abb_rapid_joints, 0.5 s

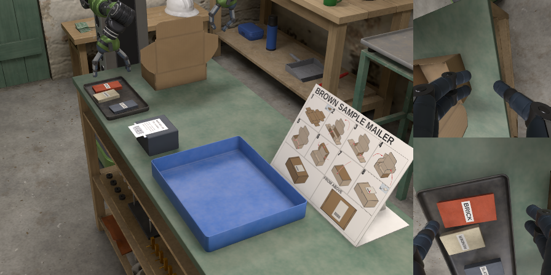R joints -2 10 91 -39 -103 -91, 520 -266 931, 0 3 -100, 8 100 3, 118, tips 0 -68 145, 12 67 147, -12 67 147. L joints 5 1 116 -17 -100 -115, 487 242 1014, 7 -34 -94, 31 90 -30, 30, tips 0 24 146, 12 -23 146, -12 -23 147. Torso joints 753. Base. Camera 2447 -839 1878, -75 39 -54, 46 89 0
T_ROB_R: MoveAbsJ [-2.4,9.6,91.0,-39.1,-102.6,-91.1], vmax, fine, tool0;
T_ROB_R: g_MoveTo 118.2;
T_ROB_R: Set_thumb [0.0,-68.4,145.4];
T_ROB_R: Set_index [11.5,67.2,146.6];
T_ROB_R: Set_middle [-11.5,66.6,146.6];
T_ROB_L: MoveAbsJ [5.3,1.3,116.2,-17.3,-99.6,-115.0], vmax, fine, tool0;
T_ROB_L: g_MoveTo 30.1;
T_ROB_L: Set_thumb [0.0,24.3,145.7];
T_ROB_L: Set_index [11.5,-23.1,146.4];
T_ROB_L: Set_middle [-11.5,-22.6,147.0];
Set_torso [752.8];
Set_base [0.0,0.0,0.0];

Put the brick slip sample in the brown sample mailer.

T_ROB_R: MoveAbsJ [0.1,9.3,86.9,-38.7,-95.7,-92.5], vmax, fine, tool0;
T_ROB_R: g_MoveTo 118.3;
T_ROB_R: Set_thumb [0.0,-67.6,145.4];
T_ROB_R: Set_index [11.5,67.7,146.5];
T_ROB_R: Set_middle [-11.5,66.9,146.5];
T_ROB_L: g_MoveTo 30.0;
T_ROB_L: Set_thumb [0.0,24.7,145.5];
T_ROB_L: Set_index [11.5,-23.0,146.4];
T_ROB_L: Set_middle [-11.5,-23.4,147.1];
Set_base [0.2,0.0,0.0];
